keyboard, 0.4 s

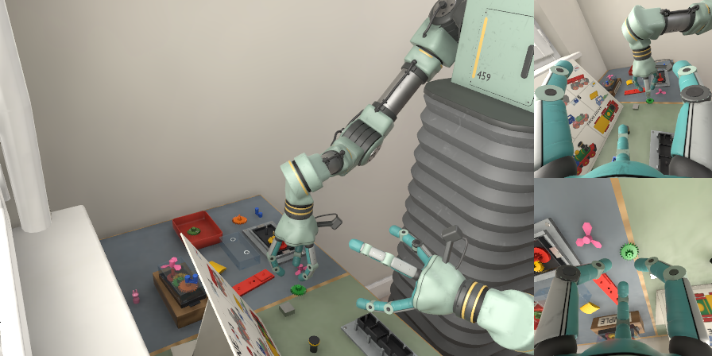R 66 666 819, -3 100 0, -30 -1 -95, 38, tips 0 -27 146, 24 14 147, -23 14 147. L 187 491 628, -75 7 66, 63 -23 74, 142, tips 0 82 147, 71 -41 147, -71 -41 147. Base. Camera 723, 0 47 88, 100 -1 0

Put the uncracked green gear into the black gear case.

R> d1 f5 s1
